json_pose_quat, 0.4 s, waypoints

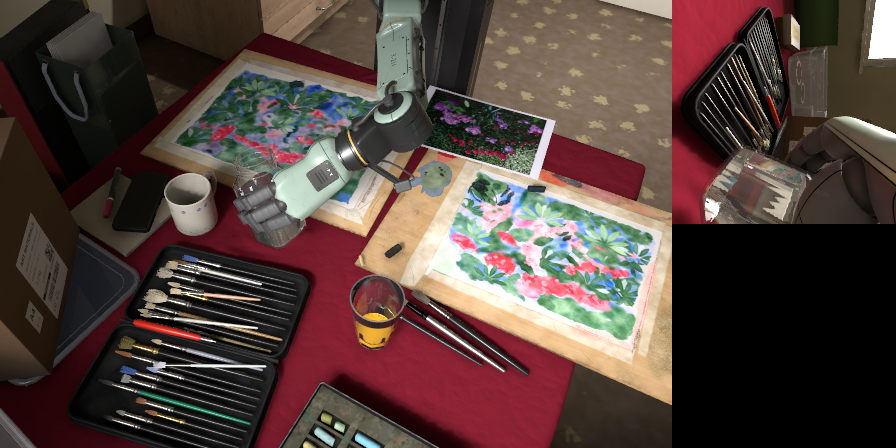R 566 24 124, -4 -75 -66, 100 -7 2, 73, tips 23 10 149, 27 102 150, 5 102 150, -16 101 145. Camera 1040 436 817, -54 -33 -77, -52 86 0
{"arm": {"position": [0.566, 0.024, 0.124], "rotation": [0.288, 0.669, 0.617, -0.299], "gripper": 0.073, "thumb": [0.023, 0.010, 0.149], "index": [0.027, 0.102, 0.150], "middle": [0.005, 0.102, 0.150], "ring": [-0.016, 0.101, 0.145]}}

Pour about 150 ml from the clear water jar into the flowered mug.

{"arm": {"position": [0.597, -0.010, 0.134], "rotation": [0.192, 0.734, 0.619, -0.205], "gripper": 0.058, "thumb": [0.019, 0.052, 0.140], "index": [0.026, 0.077, 0.147], "middle": [0.006, 0.090, 0.148], "ring": [-0.016, 0.096, 0.145]}}
